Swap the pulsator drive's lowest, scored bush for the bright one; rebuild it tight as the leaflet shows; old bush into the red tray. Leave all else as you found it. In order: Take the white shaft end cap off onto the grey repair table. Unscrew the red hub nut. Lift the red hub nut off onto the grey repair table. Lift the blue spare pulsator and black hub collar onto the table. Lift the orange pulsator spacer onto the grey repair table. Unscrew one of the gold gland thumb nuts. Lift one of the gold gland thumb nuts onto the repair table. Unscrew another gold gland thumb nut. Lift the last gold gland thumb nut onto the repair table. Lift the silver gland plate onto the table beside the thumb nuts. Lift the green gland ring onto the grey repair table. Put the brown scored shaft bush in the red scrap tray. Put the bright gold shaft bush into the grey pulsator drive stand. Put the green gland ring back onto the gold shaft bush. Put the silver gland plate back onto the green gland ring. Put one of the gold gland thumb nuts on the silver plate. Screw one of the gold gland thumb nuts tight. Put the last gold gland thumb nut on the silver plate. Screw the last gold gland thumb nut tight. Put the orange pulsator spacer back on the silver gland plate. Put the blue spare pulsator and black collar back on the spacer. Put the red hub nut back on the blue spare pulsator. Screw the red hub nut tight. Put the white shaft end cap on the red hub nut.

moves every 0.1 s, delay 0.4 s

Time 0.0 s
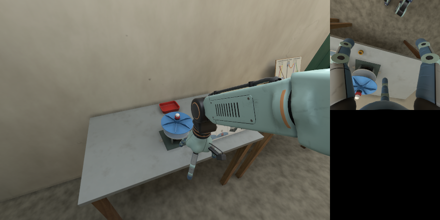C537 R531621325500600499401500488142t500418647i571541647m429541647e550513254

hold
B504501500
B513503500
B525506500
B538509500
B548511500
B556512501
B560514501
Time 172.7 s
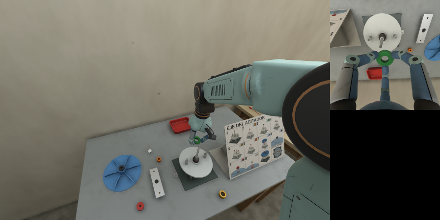C537 R535621350500600500403500526034t500475646i521513647m479513645e547519273

R468531524501515501500t500523490i475483485m522486488
R468532524501516501500
R468534524501516500500t500522490
R472537521501513500500
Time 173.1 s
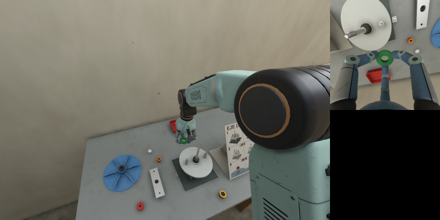C537 R522634359500600499412501547034t500475647i522512647m479513646e541527287

R477541518501511501500
R482544513501509501500
R488544509501506501500
R494539505
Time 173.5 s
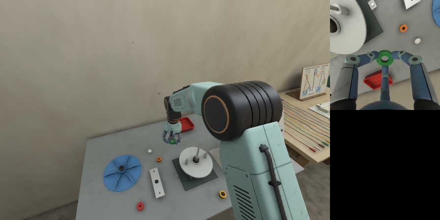C537 R508648370501600499425501567034t500475647i521513646m479513645e533540300

R498532503
R500522501
R500514500500501500500t500517493i483485490m515490492
R500506500t500516493i483486491m514490493
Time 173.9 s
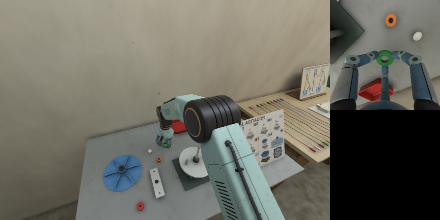C537 R500667375500600499435501576034t500475647i521513646m479513645e527554310

R500503500
Ri483486491
hold
hold
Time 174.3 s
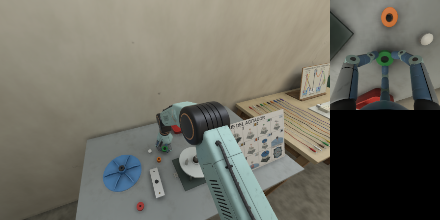C537 R499677376500600500436500577034t500475647i521513646m479513645e525560313

Rt500509497i491493496m507495497
Rt500501500i499500500m501500500
Rt500498500i502501500m498501500
Rt500496500i503502500m497502500
Rt500494499i506503499m494503500
Rt500494499m494503500
Rt500497500i504502500m497502501
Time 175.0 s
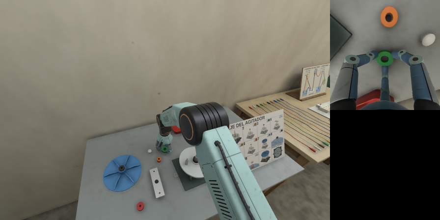C537 R499678376500600500436500577037t500473647i523513647m478513646e525560314

hold
hold
hold
R500495499
